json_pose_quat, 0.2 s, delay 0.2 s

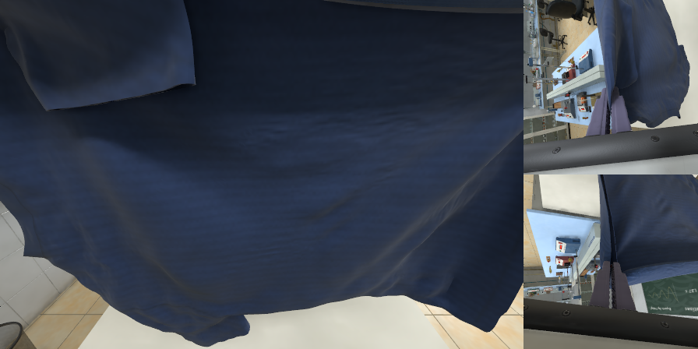R 329 -331 1463, 70 42 -58, -32 91 27, 5. L 331 222 1462, 66 -42 -62, -69 0 -73, 4. Base. Head 0 24. Camera 162 0 1398, 91 0 -41, 0 -100 0
{"right": {"position": [0.329, -0.331, 1.463], "rotation": [0.417, -0.089, 0.884, 0.193], "gripper": 0.005}, "left": {"position": [0.331, 0.222, 1.462], "rotation": [0.133, -0.574, 0.695, -0.413], "gripper": 0.004}, "base": [0.000, 0.000, 0.000], "head": [0.000, 0.420]}

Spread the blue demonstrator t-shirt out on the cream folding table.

{"right": {"position": [0.285, -0.332, 1.429], "rotation": [0.396, -0.096, 0.887, 0.217], "gripper": 0.003}, "left": {"position": [0.287, 0.222, 1.430], "rotation": [0.100, -0.589, 0.702, -0.388], "gripper": 0.000}, "head": [0.000, 0.419]}
